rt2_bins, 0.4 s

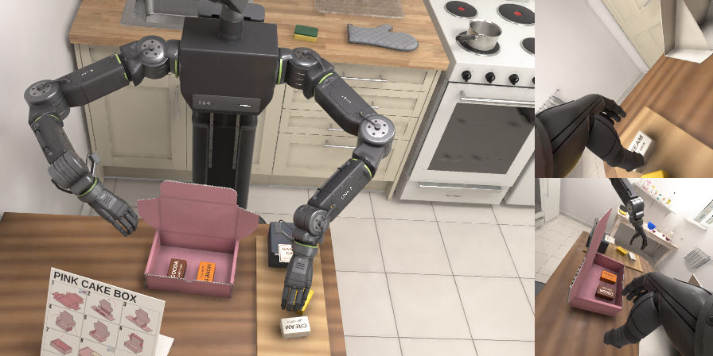R 493 -250 1023, -16 7 -98, 42 91 0, 60, tips 12 3 105, 17 75 105, 3 75 105, -10 76 102, -23 78 91. L 650 179 951, 11 -3 -99, -96 24 -12, 62, tips 12 -2 104, 18 -76 105, 3 -77 105, -11 -77 102, -23 -78 91. Base. Camera 1398 -13 2148, -69 9 -72, 2 99 10

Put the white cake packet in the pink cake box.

0 128 128 128 128 128 128 66 128 128 128 128 128 128 128 128 128 128 128 128 128 128 128 140 143 106 128 128 182 59 128 128 128 128 128 128 128 128 128 128 128 128 128 128 128 128 128 128
